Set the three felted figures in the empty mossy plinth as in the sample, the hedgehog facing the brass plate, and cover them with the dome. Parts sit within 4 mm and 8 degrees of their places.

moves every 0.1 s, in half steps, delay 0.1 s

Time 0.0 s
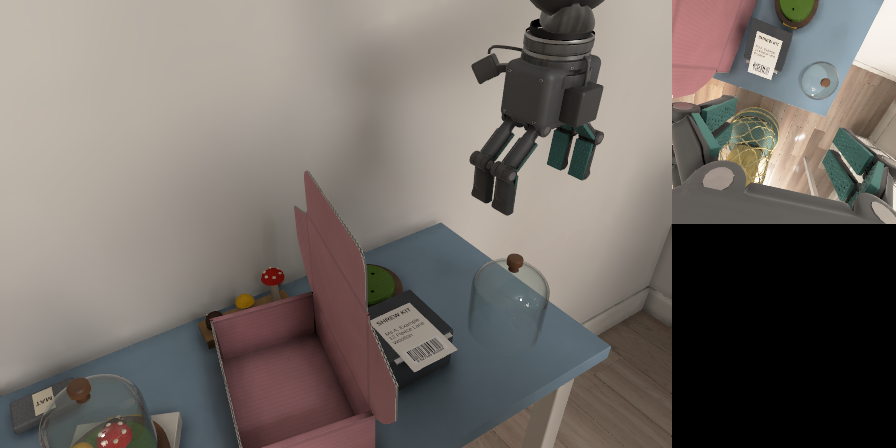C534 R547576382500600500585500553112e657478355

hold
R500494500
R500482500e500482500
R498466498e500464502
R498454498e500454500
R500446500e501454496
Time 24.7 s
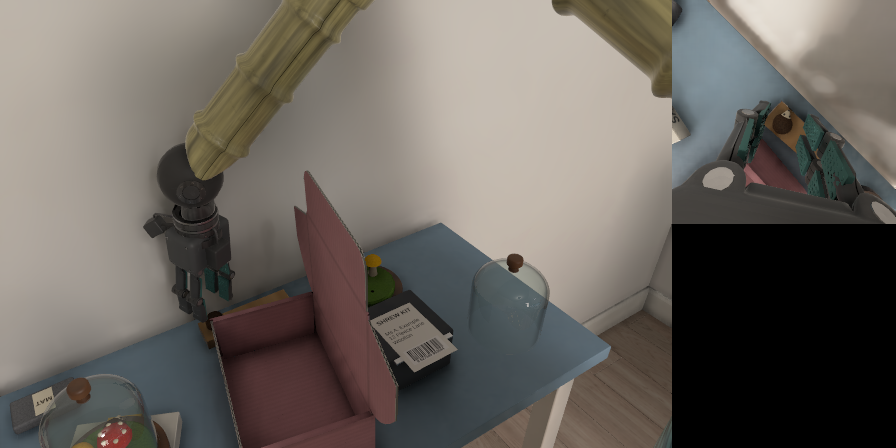C534 R437639413489599507555500583046e529498412

R502502500
hold
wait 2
R498514502
R495528505
R495536505
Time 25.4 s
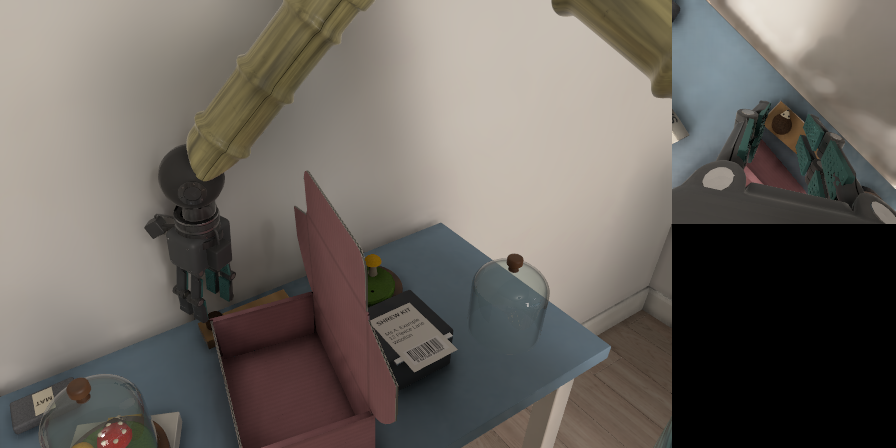C534 R437641414489599507555500583046e528500412

R495536503
R498530500
R498518500e493514503
R498508502e499510504
R500502500
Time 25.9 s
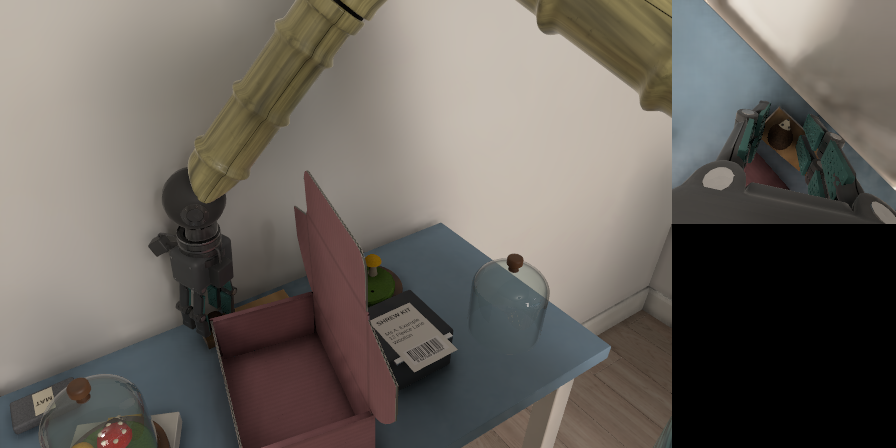C534 R436649415489599507555500583046e525505412

hold
R500498498502498500481
hold
R498500500500500500500
hold
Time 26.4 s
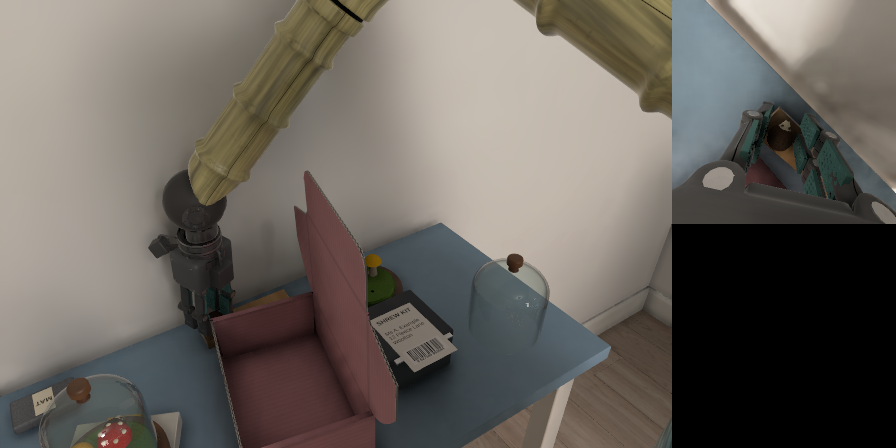C534 R436649415489599508554500584031e524505412

R500500500
hold
hold
R500482500
R500462498
R503432497e531464501
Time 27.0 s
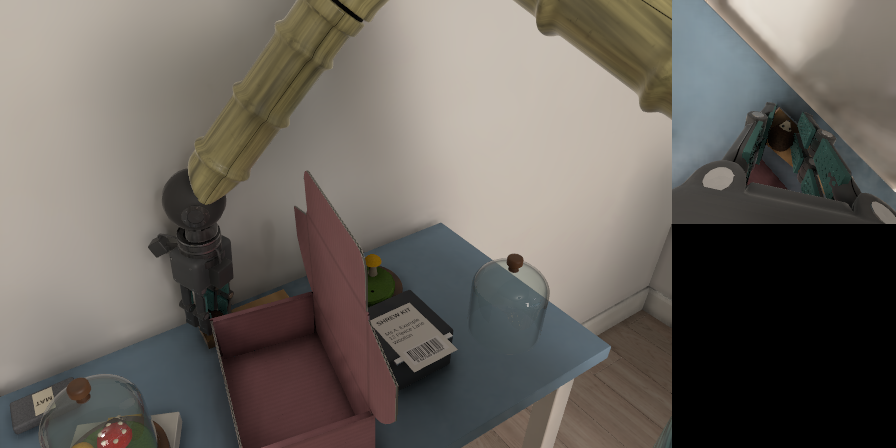C534 R435646415489599507555500584031e526502412

R507408495e545450500
R513390497e556438496
R520380494498498500500e566434497
R528376494498482500500e583442506
R537378500500464498500e598458520
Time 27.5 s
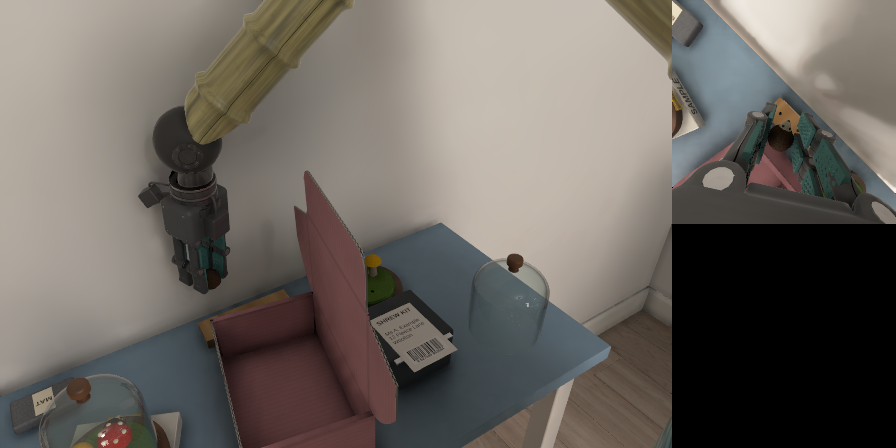C534 R439619413488599507553500585031e543486412

R546386513500446500500
R556396525498434500500
R564414535498430498500
R567432540500428498500e611530544
R570452543500428500500e607544545
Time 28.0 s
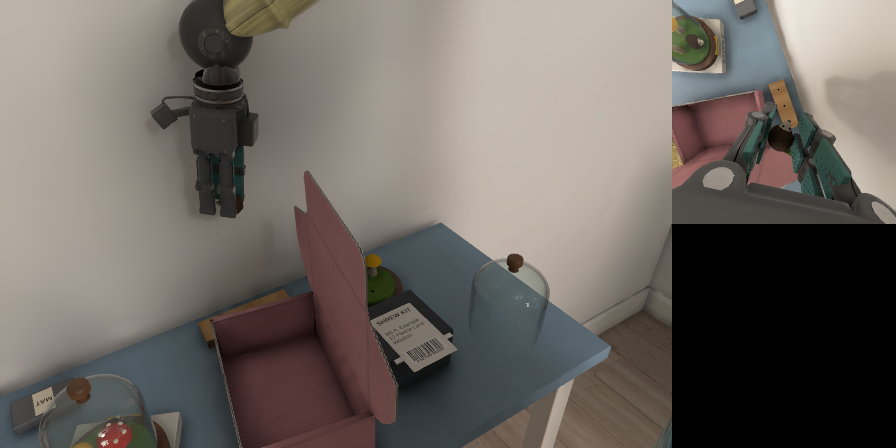C534 R454591419487599500500500600031e574486422

R576468544498428500500e600546537
R581482539498428498500e591546531
R582492529500428498500e586548528
R583506515500428500500
R584516502500428500500
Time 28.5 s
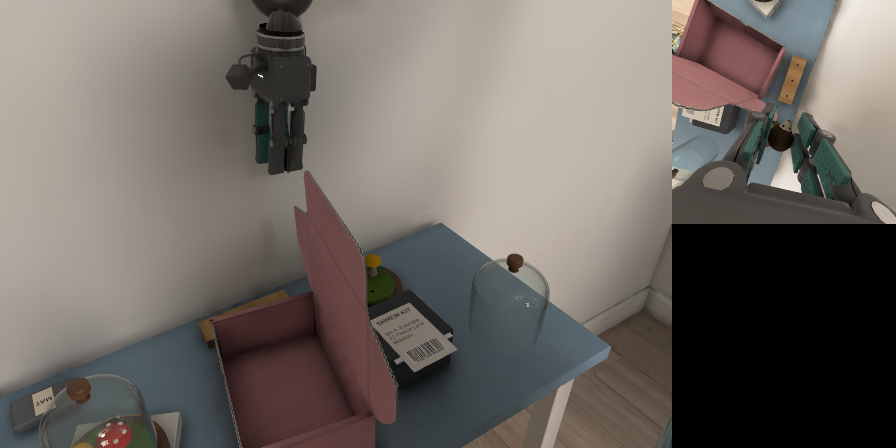C534 R475584429489599492437500578031e600498430

R584526492500428498500
R578536483500428498500e563548512
R571548477500428498500e555550512
R566558478500430498500e542550512
R557570482498430500500e530544511
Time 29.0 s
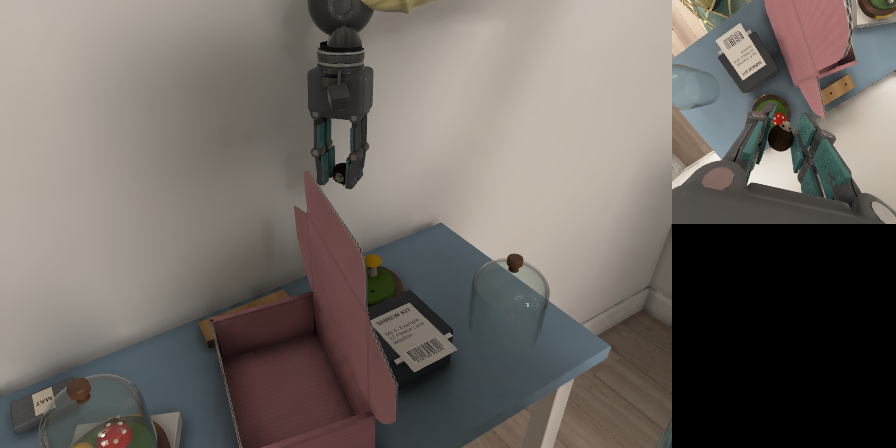C534 R497594425497599488402499520031e617511433

R548584486498428500500e514544511
R534598495500428500500e495542513
R524608501500430500500e482538514
R516612504500436500500e472536516
R507608504502444500500e468532515
